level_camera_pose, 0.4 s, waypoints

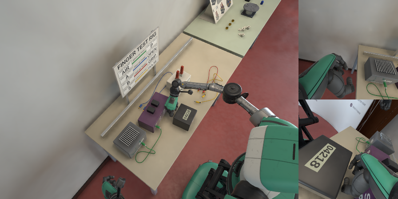R 123 1127 596, 14 99 -8, -49 0 -87, 15, tips 17 26 107, 17 68 108, 6 43 74, -10 41 66, -21 39 59. L -198 941 150, 23 77 60, 97 -14 -20, 12, tips 17 -28 106, 18 -66 108, 7 -44 74, -10 -40 66, -21 -39 60. Base. Camera 1185, -4 85 53, 100 5 0
R531782399514599492451500413015t500500500i500500500m500500500r500500500l500500500 L451735288523577560597486480012t500500500i500500500m500500500r500500500l500500500 B500500500

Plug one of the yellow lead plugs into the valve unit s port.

R532782399513599492452500412015l500500499 Lt500501500m500500499r500500499l501500499
